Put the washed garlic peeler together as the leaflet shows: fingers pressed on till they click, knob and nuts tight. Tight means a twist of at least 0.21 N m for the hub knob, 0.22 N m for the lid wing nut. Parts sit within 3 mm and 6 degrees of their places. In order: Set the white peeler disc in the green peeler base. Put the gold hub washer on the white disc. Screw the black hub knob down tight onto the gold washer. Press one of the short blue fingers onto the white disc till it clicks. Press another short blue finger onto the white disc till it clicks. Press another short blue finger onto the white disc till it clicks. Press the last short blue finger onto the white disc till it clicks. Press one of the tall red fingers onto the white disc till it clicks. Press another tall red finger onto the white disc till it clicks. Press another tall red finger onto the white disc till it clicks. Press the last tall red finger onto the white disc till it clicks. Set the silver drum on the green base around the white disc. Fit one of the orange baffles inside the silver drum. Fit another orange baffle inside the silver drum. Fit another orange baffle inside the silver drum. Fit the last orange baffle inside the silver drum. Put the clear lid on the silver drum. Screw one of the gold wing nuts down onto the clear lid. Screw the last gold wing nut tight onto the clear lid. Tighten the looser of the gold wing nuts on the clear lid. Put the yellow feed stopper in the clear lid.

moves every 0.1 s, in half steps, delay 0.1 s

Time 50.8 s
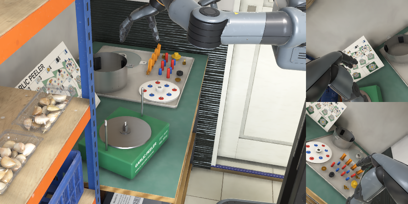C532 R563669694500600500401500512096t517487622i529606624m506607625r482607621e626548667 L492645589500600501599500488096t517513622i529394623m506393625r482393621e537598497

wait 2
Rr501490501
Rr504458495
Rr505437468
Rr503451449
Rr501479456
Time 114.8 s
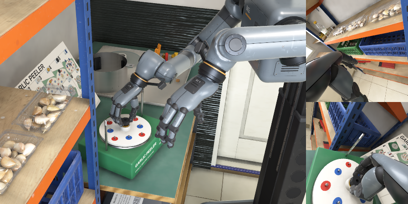C532 R481705543501600500408501460022t517528623i525566624m506565624r487541557e551676627 L520640447500600501581500559096t517513622i529394623m506393625r482393621e629579451

R498498500502592502500e457472456
R498498500502550502500
hold
hold
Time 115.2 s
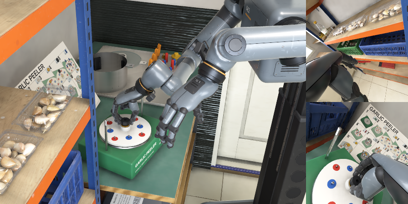C532 R481705543500600499402500521021t516527623i525566624m506565624r487542557e547673618 L520640447500600501581500559096t517513622i529394623m506393625r482393621e629579451

Rt504529489i499485495m500486494r500501500
Rt502513497i499494499m500494498e491494504
Rt500499500i500501500m500501500r500499500
Rt500499500i500501500r500499500e491494504
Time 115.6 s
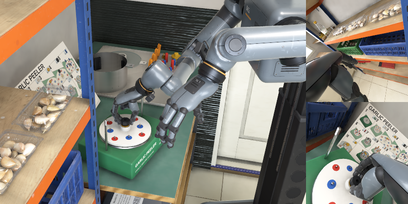C532 R481705543500600500402500521022t516527623i525567624m506565624r486543557e546673618 L520640447500600501581500559096t517513622i529394623m506393625r482393621e629579451

Rt500499500i500502500m500502500
Rt500499500i500502500m500502500
Rt500497500i500504500m500505500
Rt500490499i501510500m500510500r500499505
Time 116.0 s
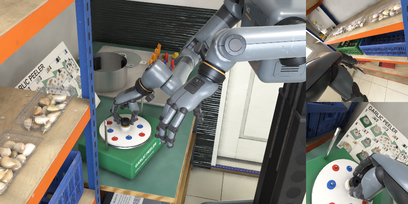C532 R481705543500600500402500521028t516524624i526569625m506567624r487542557e545672618 L520640447500600501581500559096t517513622i529394623m506393625r482393621e629579451

Rt500492500i501507500r500498506
Rt500495500r500498506
Rt500499500r500500505
hold
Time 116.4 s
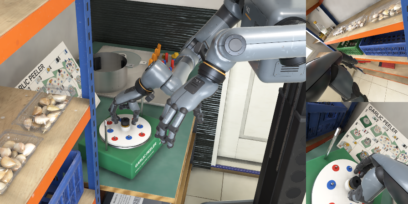C532 R481705543500600500402500521045t516516623i526577625m506577625r487540562e545672618 L520640447500600501581500559096t517513622i529394623m506393625r482393621e629579451

Rt501501500r500500503
hold
Rr500500501
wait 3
R502498502
hold
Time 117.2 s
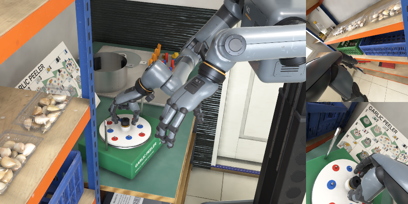C532 R481705543500600500402500521044t517516623i526577625m506577625r487540567e545672618 L520640447500600501581500559096t517513622i529394623m506393625r482393621e629579451

hold
R500500500
hold
R500500500500484500500
R500500500500444500500
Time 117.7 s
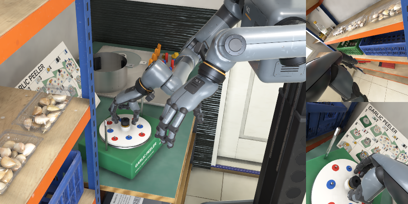C532 R481704543500600500401500516044t517516623i526577625m506577625r487540567e545672620 L520640447500600501581500559096t517513622i529394623m506393625r482393621e629579451

R502502500500410500500e487480585
R502500502500396500500
R501498504500394500500
R502498502498394498500
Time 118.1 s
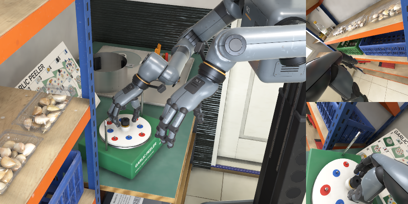C532 R481705543500600501416500446044t517516623i526577625m506577625r487540567e541666637 L520640447500600501581500559096t517513622i529394623m506393625r482393621e629579451

R500500500498396498500
R498498500498398500500
R497500503498400498500
R499498504498400498500
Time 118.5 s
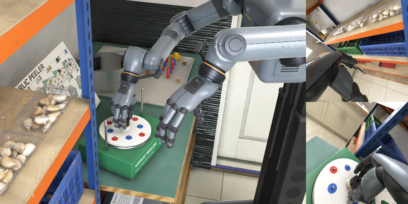C532 R481705543499600502469501405044t517516623i526577625m506577625r487540567e534655643 L520640447500600501581500559096t517513622i529394623m506393625r482393621e629579451

R498496502498410500500
R500496498498446500500
R500496498498482498500
R502498500
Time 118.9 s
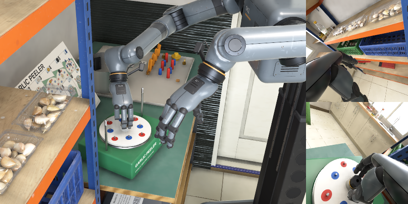C532 R481705543499600500521500402044t517516623i526577625m506577625r487540567e526647637 L520640447500600501581500559096t517513622i529394623m506393625r482393621e629579451

hold
hold
hold
Rt500505500i500495500m500495500
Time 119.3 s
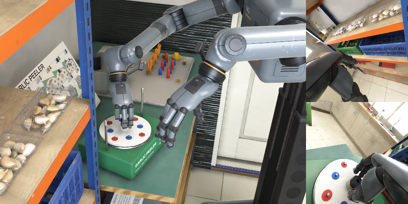C532 R481705544500600500521500402044t517516623i526577625m506577625r487540567e526647637 L520640447500600501581500559096t517513622i529394623m506393625r482393621e629579451

hold
Ri500495500m500495500
Rt500504500i500496500m500495500
Ri500496500m500495500
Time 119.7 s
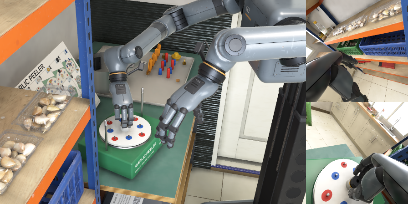C532 R481705544500600500521500402034t517521623i526571625m506572625r487540567e526647637 L520640447500600501581500559096t517513622i529394623m506393625r482393621e629579451

Rt500503500i500496500m500495500
Rt500504500i500496500m500498500
Ri500496500m500501500
Rt500504500i500498500m500501500
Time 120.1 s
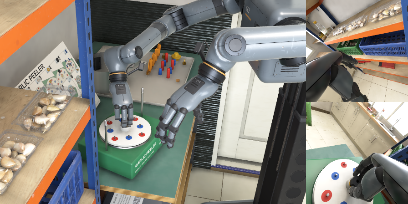C532 R481705543500600500521500402026t517525623i525567625m506568625r487540567e526647637 L520640447500600501581500559096t517513622i529394623m506393625r482393621e629579451

Rt500505499i500497499m500496499
Rt501516496i499491498m500490497r500500497
Rt503527490i499485495m500485494
Rr500500497
Rt502522492i499488496m500489495r500500497
R498500500500526500500m500489496r500500497
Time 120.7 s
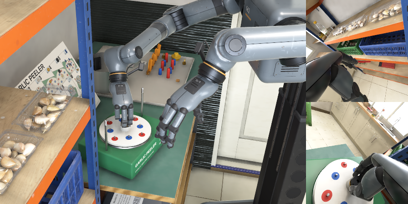C532 R481705543500600500521500402021t517528623i525565624m506567624r487540564e526647637 L520640447500600501581500559096t517513622i529394623m506393625r482393621e629579451

R500500500502568500500t502522493r500500497e533534536
R500500500500594500500t502526491i499487496m500487495r500500497e549556536
R498500500498602502500t503529489i499485495m500485494
R498498500500604502500t504532487i499483494m500484493r500501498
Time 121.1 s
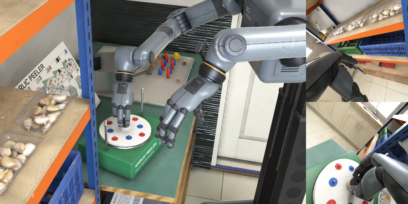C532 R481705543501600501478501402021t517528623i525565624m506567624r487540560e532653642 L521640447500600501581500559096t517513622i529394623m506393625r482393621e629579451

R498498500500606500500r500501498
R496498501500606500500
R495498503502608502500r500501499
R497498503502608502500
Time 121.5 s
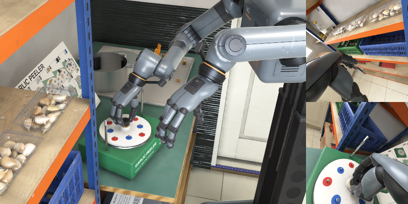C532 R481705543501600500415501447021t517528623i525565624m506567624r487541558e542666637 L520640447500600501581500559096t517513622i529394623m506393625r482393621e629579451

R497498503502608502500e510522408
R497498505502606500500e501504404
R497498505502606500500 L499498504
R499498506502586500500
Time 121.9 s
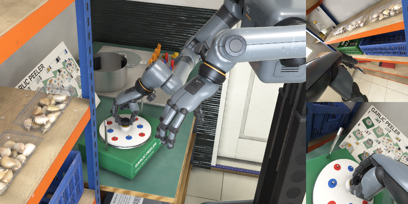C532 R481705543501600500407501536021t517528623i525565624m506566624r487542557e546672611 L520640447500600501581500559096t517513622i529394623m506393625r482393621e629579451

R501498506502544500500
hold
hold
hold
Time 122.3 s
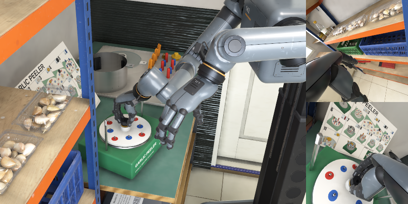C532 R481705543500600500422500562021t517528623i525565624m506566624r487542557e546671604 L520640447500600501581500559096t517513622i529394623m506393625r482393621e629579451

Rt501519494i499491497m500491497
Rt500502500i500499500m500499500
R499498506t500499500i500501500m500501500
Rt500499500i500501500m500502500
R502498502t499500500i500502500m500503500 L502498502
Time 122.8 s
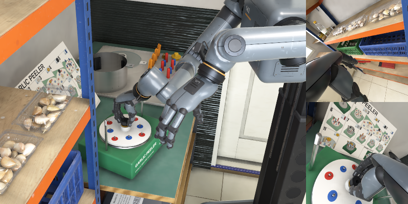C532 R481705543500600501422500562026t518524624i525566624m506567624r487542557e546671604 L520640447500600501581500559096t517513622i529394623m506393625r482393621e628579451

Rt499500499i500503500m500503500
Rt499494499i501508500m500507500r500499503 L500500500
Rt499491499i501509500m500508500r500499505
Rt499492500r500498506
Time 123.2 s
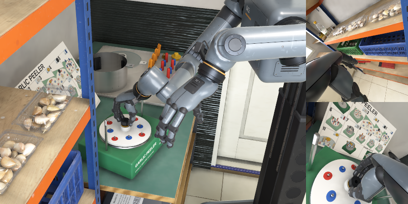C532 R481705543500600501421500562032t518522623i526570624m506571624r487542558e546671605 L520640447500600501581500559096t517513622i529394623m506393625r482393621e628579451

Rt499497500r500499506
hold
Rt500501500i500501500r500500503
hold
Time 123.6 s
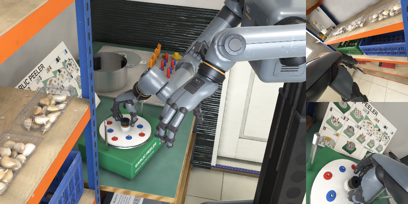C532 R481705543500600501421500562045t516515623i526576624m506577624r487540565e546671605 L520640447500600501581500559096t517513622i529394623m506393625r482393621e628579451

hold
R500500500500456500500e491504551
R500500500500410500500
R503500505500396500500
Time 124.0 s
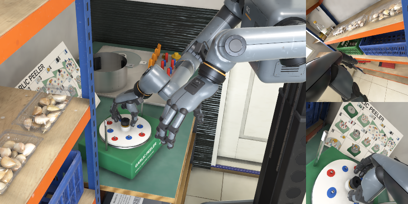C532 R480705543500600501405500533045t517516623i526577624m506577624r487540567e544672615 L520640447500600501581500559096t517513622i529394623m506393625r482393621e629579451

R503498503498394500500e491486607
R502500500498394500500
R502500500498394500500
R502500500498394500500
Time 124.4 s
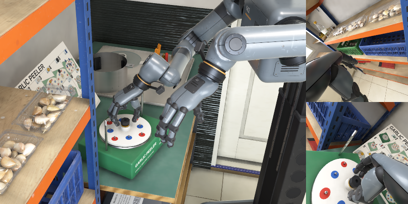C532 R481705543500600501407500464045t517516623i526577624m506577624r487540567e543669631 L520640447500600501581500559096t517513622i529394623m506393625r482393621e629579451

R500498502498394500500
R500498502498396500500
R499498504498398498500
R497500503500400498500
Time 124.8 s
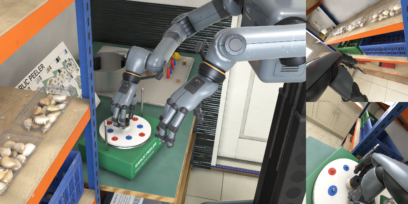C532 R481705544500600501469501405045t517516623i526577624m506577624r487540567e533653643 L520640447500600501581500559096t517513622i529394623m506393625r482393621e629579451

R496496501498402500500
R500496498498432500500
hold
R500498500500496498500
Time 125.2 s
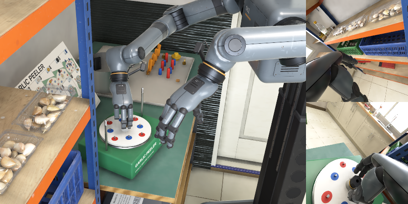C532 R481705543499600501517501402045t517516623i526577624m506577624r487540567e527647638 L520640447500600501581500559096t517513622i529394623m506393625r482393621e629579451

hold
hold
Rt500502500i500499500m500499500
R500500500t500505500i500495500m500495500
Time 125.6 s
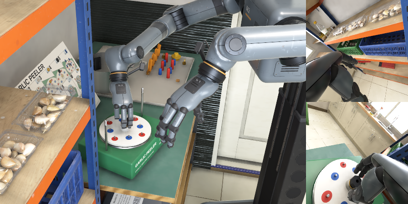C532 R481704543500600501517501402045t517516623i526577624m506577624r487540567e526646637 L520640447500600501581500559096t517513622i529394623m506393625r482393621e629579451

hold
Rt500504500i500496500m500495500
Rt500503500i500496500m500495500
Rt500503500i500496500m500495500
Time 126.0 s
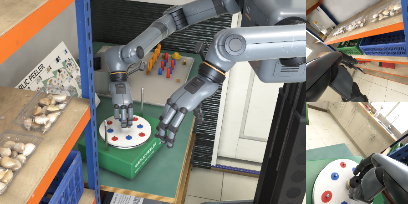C532 R481704544500600501517501402033t517521623i526571624m506571624r487540567e526646637 L520640447500600501581500559096t517513622i529394623m506393625r482393621e629579451

Rt500503500i500496500m500495500
Rt500503500i500496500m500495500
Rt500503500i500496500m500501500
Rt500503500i500496500
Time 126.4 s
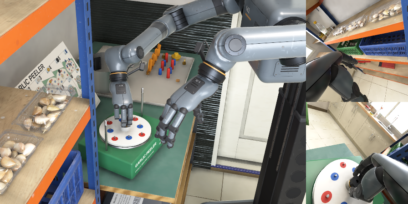C532 R481704543500600501517501402026t517524623i525567625m506568625r487540567e526646637 L520640447500600501581500559096t517513622i529394623m506393625r482393621e629579451

Rt500501500i500499500m500497499
Rt501513497i499493498m500491497r500501498
R500500502500502500500t502521494i499489496m500488496r500500497
R500502502500534500500t502523493i499487496m500487495r500500497e516516522
R500502502500576500500t502524492i499487496m500487495r500500497e539544535
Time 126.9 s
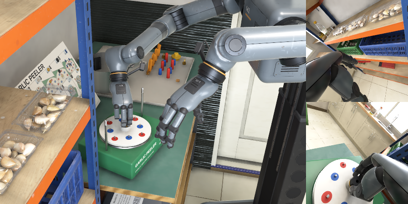C532 R481704543500600501513501401022t517527623i525565624m506566624r487540564e526646637 L520640447500600501581500559096t517513622i529394623m506393625r482393621e629579451

R500500502500596500500t503528489i499486495m500485494r500500497
R500500502500602502500t504531488i499484494m500483493r500500497e551560511
R498500502500604502500i499483494r500500497
R498500502500606502500
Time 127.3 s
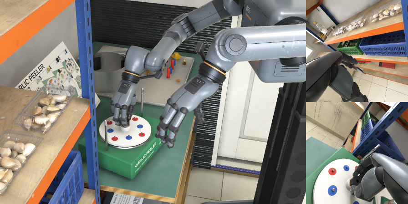C532 R481705543501600501437501422021t517528623i525565624m506566624r487540560e538661641 L520640447500600501581500559096t517513622i529394623m506393625r482393621e629579451

R497500503500608502500r500501497 L500500502
R497500503500608502500
R497500503500608500500e518534412
R497500503502608500500r500501499e502514406
